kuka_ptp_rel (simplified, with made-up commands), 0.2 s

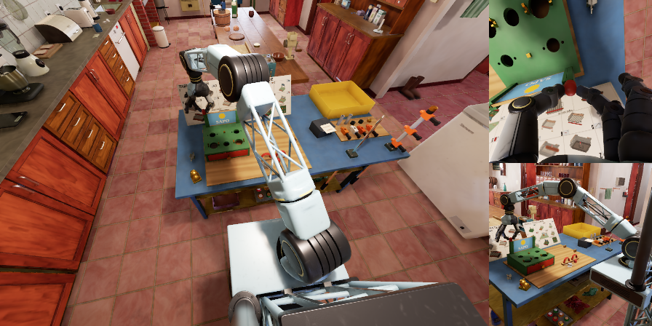R joints -17 55 11 55 -9 71 -47, 877 325 225, 1 0 -100, 28 96 0, 18, tips 0 -22 175, 30 95 176, 0 20 177, -30 95 177. Torso joints 561. Base. Camera 9 193 861, 57 -8 -82, -14 -99 0

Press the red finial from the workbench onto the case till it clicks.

PTP_REL {A1 0.00, A2 0.16, A3 -0.01, A4 0.01, A5 -0.02, A6 -0.15, A7 0.00}
GRIP(3.2)
